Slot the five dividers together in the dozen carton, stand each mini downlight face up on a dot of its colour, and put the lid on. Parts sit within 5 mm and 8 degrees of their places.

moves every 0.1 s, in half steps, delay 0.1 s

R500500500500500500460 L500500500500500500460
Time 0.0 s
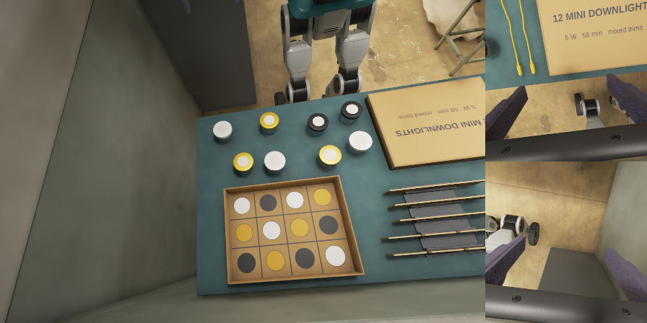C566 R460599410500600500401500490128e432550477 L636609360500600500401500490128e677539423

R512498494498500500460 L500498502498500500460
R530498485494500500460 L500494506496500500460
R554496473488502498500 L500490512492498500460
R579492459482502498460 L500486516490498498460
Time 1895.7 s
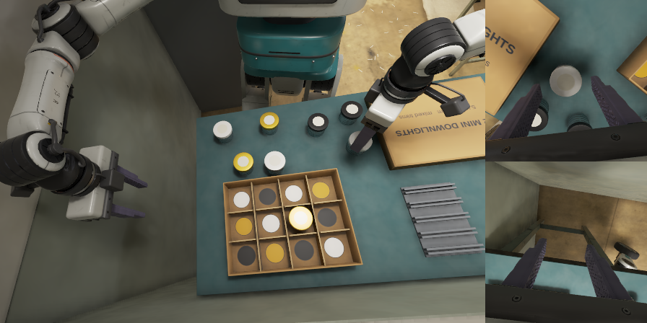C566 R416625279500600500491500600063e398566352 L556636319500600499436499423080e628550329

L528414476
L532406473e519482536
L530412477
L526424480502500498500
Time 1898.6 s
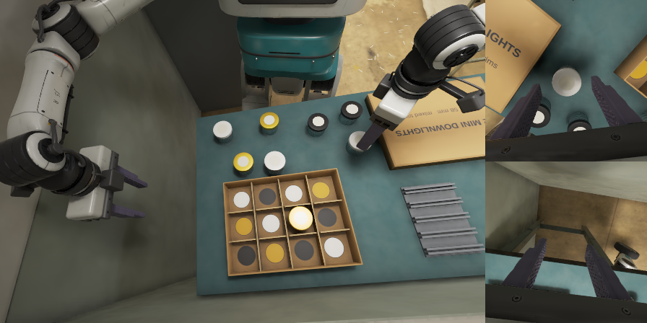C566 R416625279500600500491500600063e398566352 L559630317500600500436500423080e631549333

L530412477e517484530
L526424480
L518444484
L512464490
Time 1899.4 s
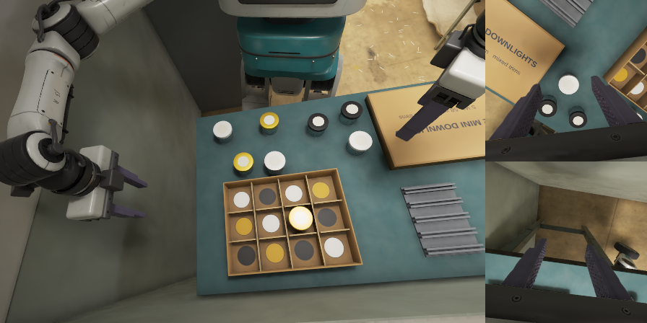C566 R416625279500600500491500600063e398566352 L566605310500600500436500423080e635546340

hold
L494516506
L486534512
L478554518
L470570525e488502480
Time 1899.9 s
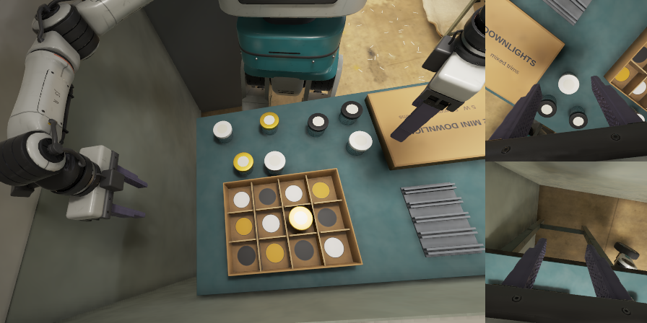C566 R416625279500600500491500600063e398566352 L565609311500600500436500423080e634546339

L466584529e484500474
L466590529
L470586525
L478574518
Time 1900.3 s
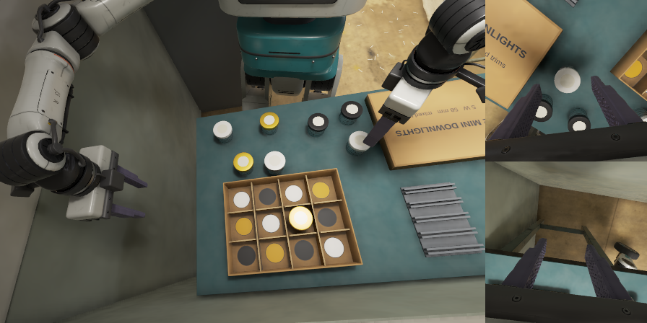C566 R416625279500600500491500600063e398566351 L558627317501600500436500423080e630547333

L488556510
L494538504
L498520502
hold
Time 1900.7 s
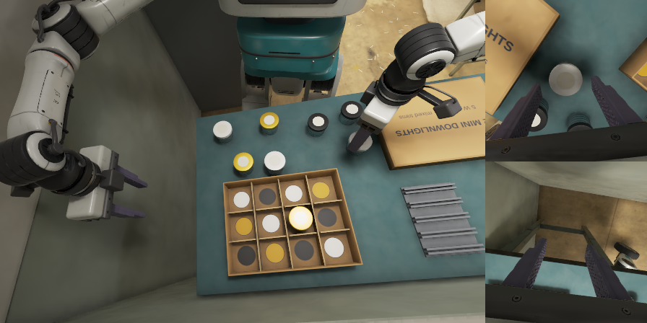C566 R416625279500600500491500600063e398566351 L555640320500600500436500423080e626550327

L500500500
hold
L500498498
L506484496
L512468492
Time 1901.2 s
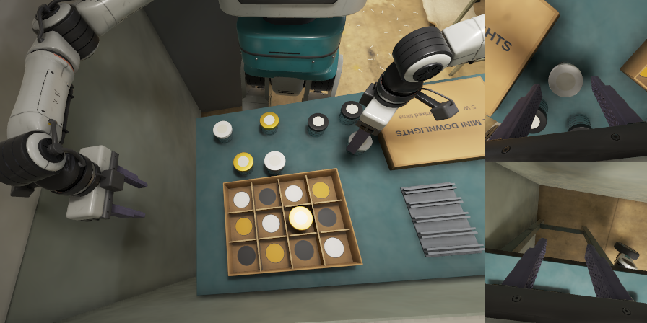C566 R416625279500600500491500600063e398566352 L555641320500600500436500423080e626551327

L518448486
L522430480
L528414476
L532406473
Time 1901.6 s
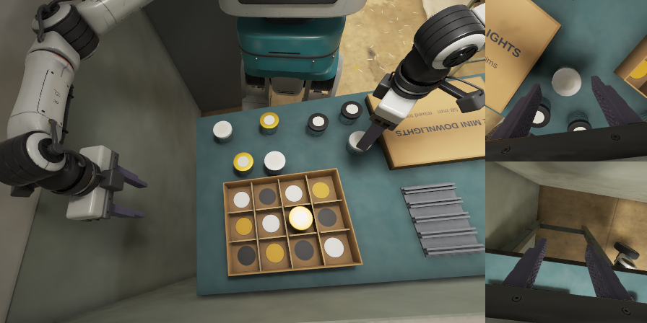C566 R416625279500600500491500600063e398566352 L558630317500600500436500423080e631549333

L530412475
L526424480
L520444486
L512464490
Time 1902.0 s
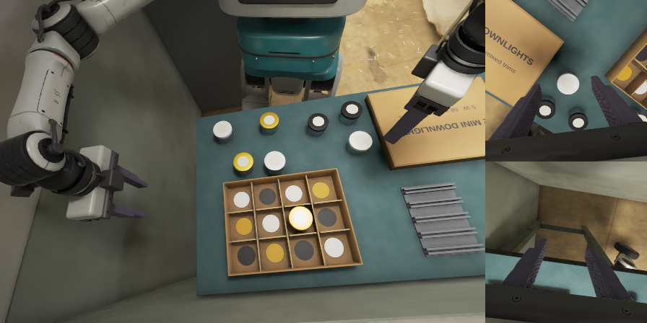C566 R416625279500600500491500600063e398566352 L565611312499600500436499423080e635548339

L506484494e500490504
L502496498
hold
hold
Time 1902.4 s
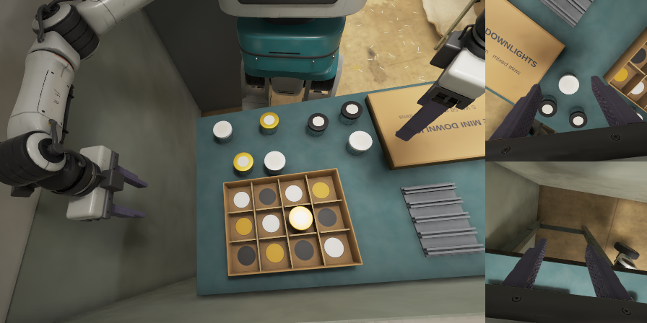C566 R416625279500600500491500600063e398566352 L566606310500600500436500423080e635546340

L494516504
L486532510
L478552518
L470570525
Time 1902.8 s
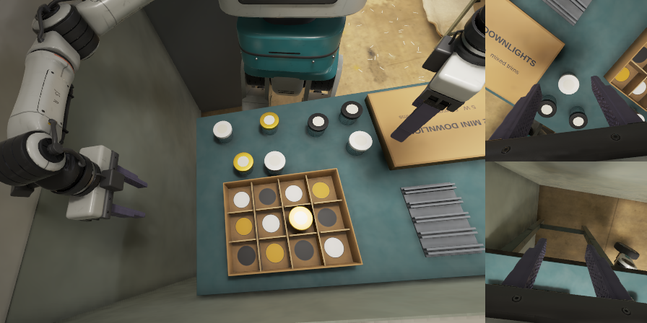C566 R416625279500600500491500600063e398566352 L565609311500600500436500423080e634547339

L466586529e484506472
L464592529e477508464
L470586525e475510464
L478574518e477514468
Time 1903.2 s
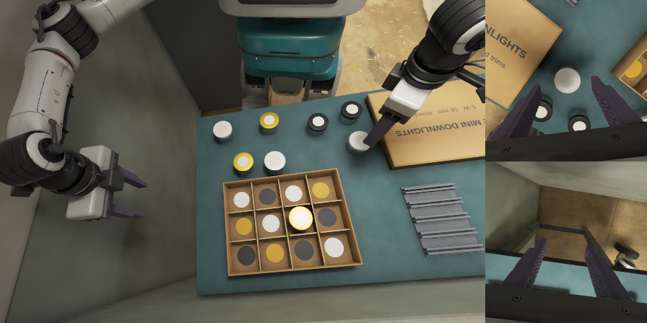C566 R416625279500600500491500600063e398566351 L558627317501600500436500423080e630548333

L488556510e486516478
L494538506e494512488
L498520502e498506496
hold
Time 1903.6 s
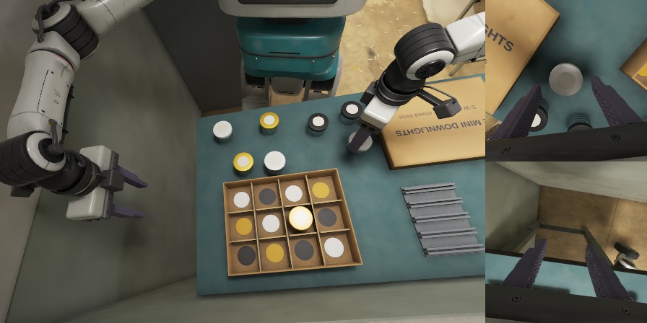C566 R416625279500600500491500600063e398566351 L555640320500600500436500423080e626551327

hold
hold
L506484494
L512466490
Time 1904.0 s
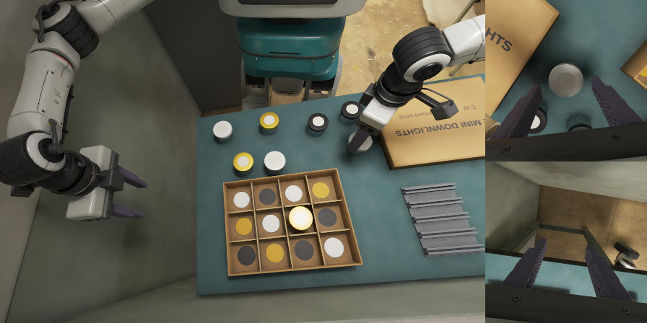C566 R416625279500600500491500600063e398566351 L555640320500600500436500423080e626551327

L518446486
L522430480
L528416476
L532406473e523484536
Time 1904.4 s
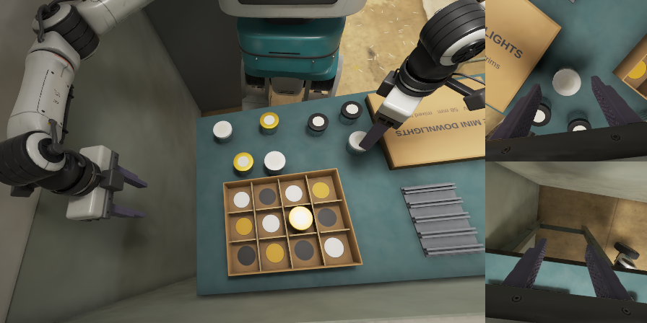C566 R416625279500600500491500600063e398566351 L559627316500600500436500423080e631550333

L530412477e519484530
L526424480e510486520
L520446484
L512464490
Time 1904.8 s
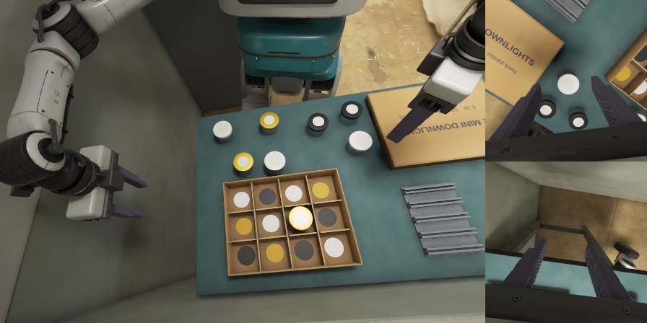C566 R416625279500600500491500600063e398566351 L565609311499600500436499423080e635547340

L506482496
hold
hold
hold
L494516504
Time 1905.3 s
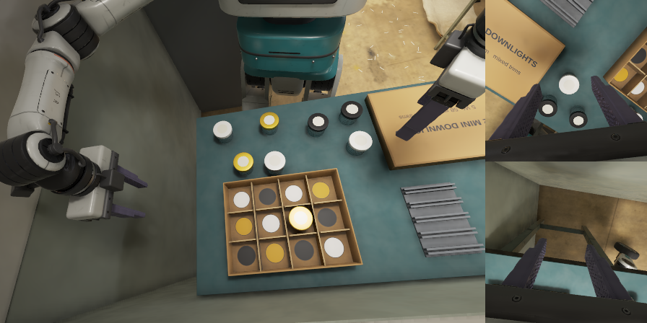C566 R416625279500600500491500600063e398566352 L567606310500600500436500423080e635546340

L486534510
L476554518
L470570525
L466586529e482504472
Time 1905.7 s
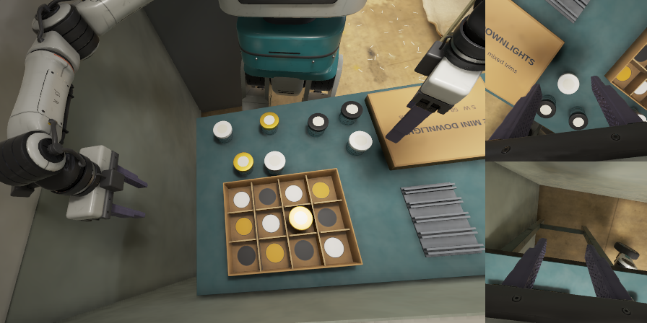C566 R416625279500600500491500600063e398566352 L564613312500600500436500423080e634547338

L464592529e475504464
L470586525e475510464
L478574518
L488556510
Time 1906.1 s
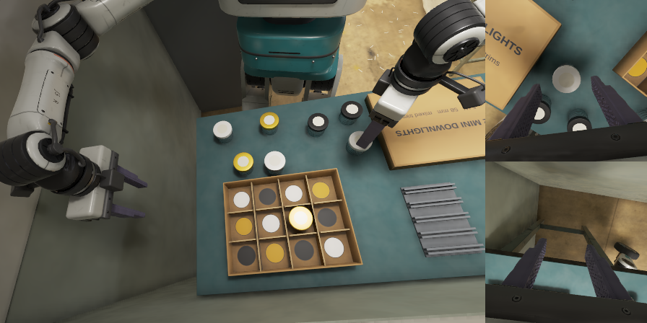C566 R416625279500600500491500600063e398566352 L557632318501600500436501423080e629548331

L494538504
L498520500
L500506500
hold
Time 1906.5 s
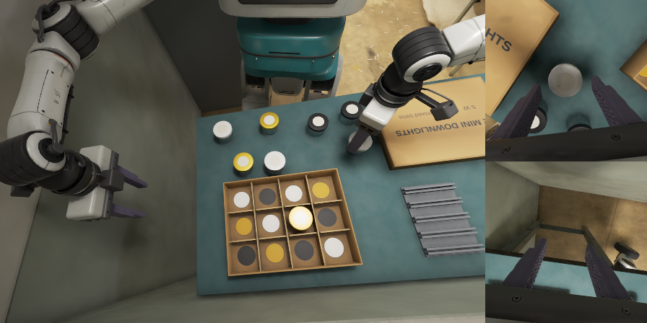C566 R416625279500600500491500600063e398566351 L555641320500600500436500423080e626551327

hold
L506484496
L512466490
L518446486
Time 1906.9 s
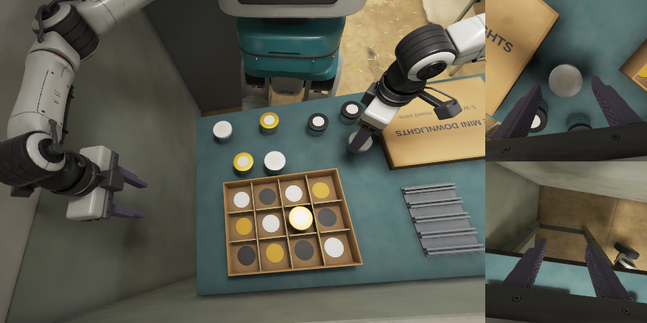C566 R416625279500600500491500600063e398566352 L556638319500600500436500423080e627551328

L522430482
L528414476e525484538
L532406473e521482536
L530412475e516486528
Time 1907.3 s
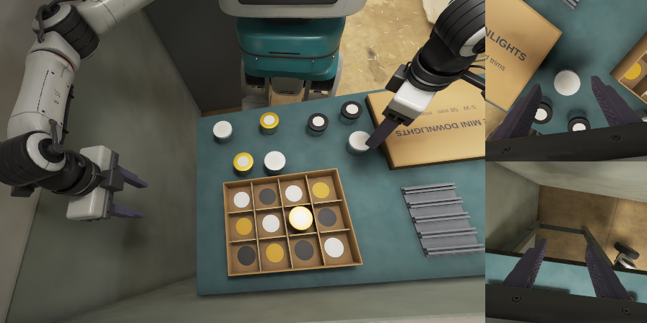C566 R416625279500600500491500600063e398566351 L561622315500600500436499423080e632549335

L526426480e508488518
L520446484e504488512
L512464490e502492506
L506482496
